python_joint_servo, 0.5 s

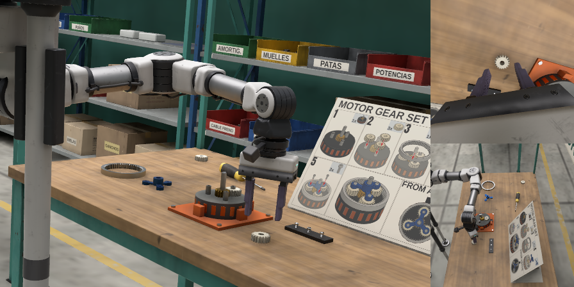R joints 24 97 92 97 83 87 53, 397 -501 62, 0 1 -100, -10 99 1, 52. Torso joints 634. Base. Camera -944 -933 464, 91 37 -19, 39 -92 9
arm.servo_j([0.414, 1.700, 1.607, 1.701, 1.441, 1.524, 0.929])
arm.gripper.move(0.052)
torso.move(0.634)
base.move(0.000, 0.000, 0.000)

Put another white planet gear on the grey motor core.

arm.servo_j([0.418, 1.656, 1.659, 1.705, 1.492, 1.477, 0.925])
